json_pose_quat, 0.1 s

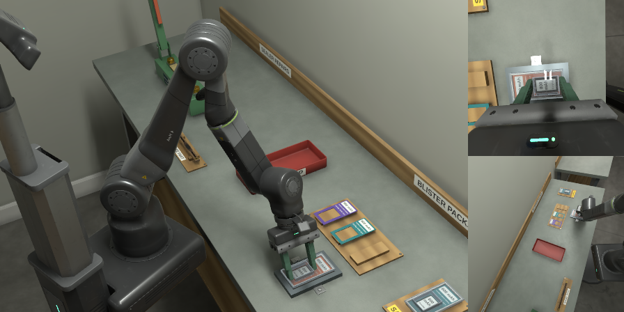R 224 -397 35, -13 -31 -94, -92 38 0, 53. Camera -611 -1081 1202, 55 58 -60, 67 -74 -9
{"arm": {"position": [0.224, -0.397, 0.035], "rotation": [0.142, 0.548, -0.819, 0.092], "gripper": 0.053}}

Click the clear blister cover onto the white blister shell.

{"arm": {"position": [0.225, -0.397, 0.034], "rotation": [0.137, 0.548, -0.820, 0.091], "gripper": 0.067}}
